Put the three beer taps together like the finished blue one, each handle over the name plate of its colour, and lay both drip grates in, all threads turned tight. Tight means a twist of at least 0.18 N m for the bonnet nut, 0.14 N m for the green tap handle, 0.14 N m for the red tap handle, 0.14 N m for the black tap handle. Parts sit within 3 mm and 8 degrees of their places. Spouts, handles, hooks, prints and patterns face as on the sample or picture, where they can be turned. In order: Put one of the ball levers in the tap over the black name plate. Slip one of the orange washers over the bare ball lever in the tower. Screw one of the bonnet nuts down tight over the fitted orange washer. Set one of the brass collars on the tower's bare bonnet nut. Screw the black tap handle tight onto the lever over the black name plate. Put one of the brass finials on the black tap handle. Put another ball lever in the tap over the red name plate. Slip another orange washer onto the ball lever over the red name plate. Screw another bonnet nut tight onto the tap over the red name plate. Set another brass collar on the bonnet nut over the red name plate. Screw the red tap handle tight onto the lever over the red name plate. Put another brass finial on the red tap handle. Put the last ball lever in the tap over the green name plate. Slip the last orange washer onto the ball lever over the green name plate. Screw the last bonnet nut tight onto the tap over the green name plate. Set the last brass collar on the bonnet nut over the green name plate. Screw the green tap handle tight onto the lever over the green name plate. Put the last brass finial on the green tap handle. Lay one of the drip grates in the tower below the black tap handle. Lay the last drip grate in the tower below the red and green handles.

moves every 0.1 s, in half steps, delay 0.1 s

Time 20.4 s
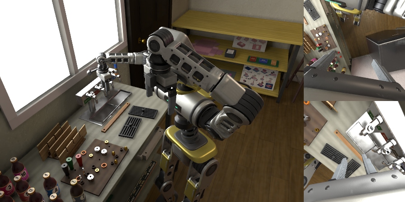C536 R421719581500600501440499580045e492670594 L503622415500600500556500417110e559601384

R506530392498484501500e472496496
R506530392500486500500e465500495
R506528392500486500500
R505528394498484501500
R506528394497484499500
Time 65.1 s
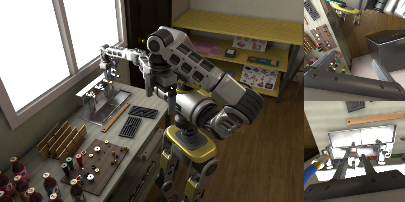C536 R418725632501600500468501405042e478667592 L503622415500600500556500417110e559601384

hold
hold
hold
R500500500500454500500
R500500500500406500500e504500500
R500500500500390500500
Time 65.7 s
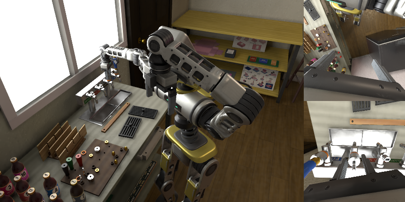C536 R418725632500600500491501400042e478666592 L503622415500600500556500417110e559601384

R500500500500390500500
R498500501500388500500e499504498
R500500500500388500500
R500500500500390500500
R500500500500390500500
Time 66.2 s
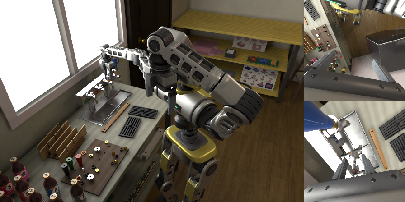C536 R418725632500600500582500443042e478667592 L503622415500600500556500417110e559601384

R500500500500388500500e504500498
R500500500501388502500
R500500500500390500500
R500500500502390499500e502500499
R500500500500388500500
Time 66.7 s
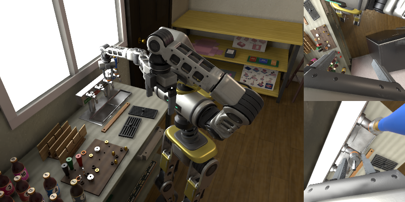C536 R418725632500600500591500542042e478665592 L503622415500600500556500417110e559601384

R500500500500388500500
R500500500500390500500e499504498
R500500500500390500500
R500500500500388500500
R500500500500388500500
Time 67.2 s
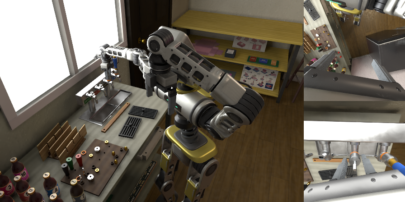C536 R418725632500600500498500600042e478665592 L503622415500600500556500417110e559601384

R500500500501388502500e501504502
R500500500500390500500
R500500500500390500500
R500500500500388500500
R500500500500388500500e502502499
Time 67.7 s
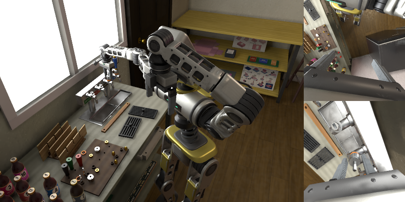C536 R418725632500600500418500558042e478665592 L503622415500600500556500417110e559601384

R500500500500390500500
R500500500500390500500
R500500500500388500500e502500499
R500500500500388500500
R500500500500396500500
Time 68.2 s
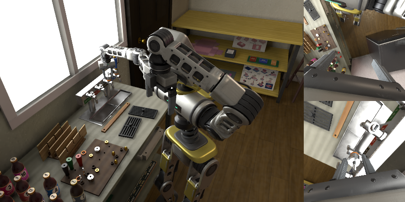C536 R418725632500600500414500449042e478665592 L503622415500600500556500417110e559602384

R500500500500436500500
R500500500500478500500
hold
R500500500500500500460
R500500500500500500460
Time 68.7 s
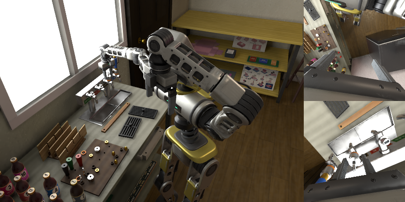C536 R418725632500600500432500426042e478665592 L503622415500600500556500417110e559602384

R500500500500500500460
hold
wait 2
R499500498500546500500e500506500
R499500498500594500500
R499500498500610500500
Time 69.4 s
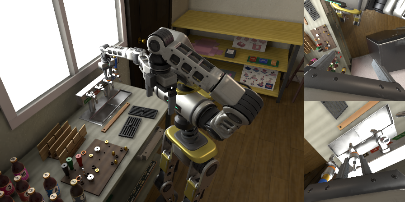C536 R418725632500600500423500436030e478665592 L503622415500600500556500417110e559601384

R500500500500610500500e502504499
R500500500500612500500
R500500500500612500500
R499500498500612500500
R499500498500612500500e502504499
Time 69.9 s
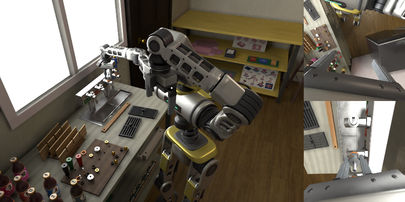C536 R418725632500600500406500534030e478665592 L503622415500600500556500417110e558602384

R500500500500610500500
R500500500498610501500
R500500500498612501500e504502498
R499500498500612500500
R499500498500612500500e502508499
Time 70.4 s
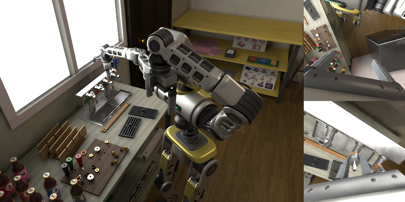C536 R418725632500600500482500598030e478665592 L503622415500600500556500417110e559602384

R499500498500612500500
R499500498500612500500
R499500498500610500500
R499500498500610500500e502506499
R499500498500610500500
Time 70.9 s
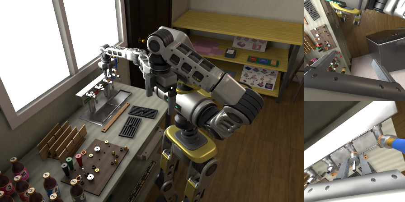C536 R418725632500600500577500564030e478665592 L503622415500600500556500417110e559601384

R499500498500612500500
R499500498500612500500
R499500498500610500500
R499500498500610500500e502504499
R499500498500614500500
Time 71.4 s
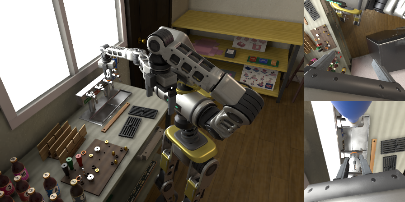C536 R418725632500600500594500467030e478665592 L503622415500600500556500417110e559601384

R501500502500464500500
hold
hold
R500500500500490500500
R499500498
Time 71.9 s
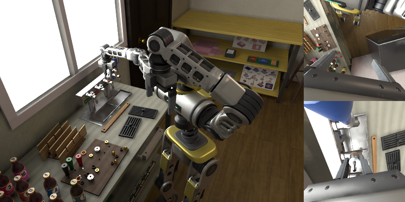C536 R418725633500600500593500463031e478665592 L503622415500600500556500417110e559601384

R499500498500520500500
R499500498500562500500
R500500500500596500500
R501500502501612502500e503504501
R501500502501614502500
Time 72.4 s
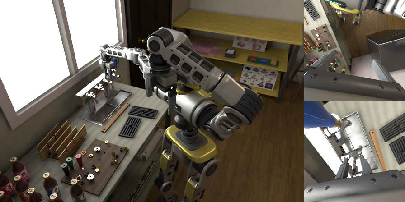C536 R418725632501600500572500431033e477665592 L503622415500600500556500417110e559601384

R500500500500614500500
R500500500501594502500
R500500500501556502500
R502500499500524500514e502508499
R500500500
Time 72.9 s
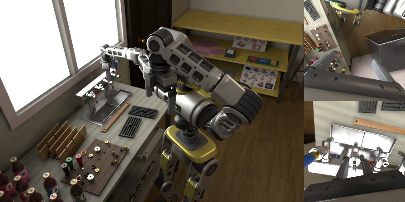C536 R418725632500600500496500400032e478665592 L503622415500600500556500417110e559601384

hold
hold
R500492500
R500476500
R500456500
